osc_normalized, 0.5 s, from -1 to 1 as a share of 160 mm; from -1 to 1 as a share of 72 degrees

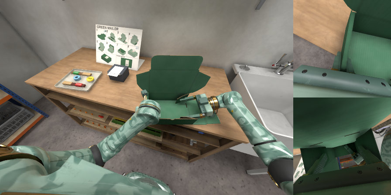R 515 -87 847, -23 89 -40, -97 -26 -1, 100. L 447 103 826, 50 17 -85, 27 -96 -3, 9. Base. Head 17 50. Camera 170 23 1296, 62 19 -77, 29 -96 0

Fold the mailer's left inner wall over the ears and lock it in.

[0.097, -0.490, 0.150, 0.000, -0.004, -0.001, 0.73, 0.000, 0.000, 0.000, 0.000, 0.000, 0.000, 1.00, 0.000, 0.000, 0.000, 0.000, 0.000]
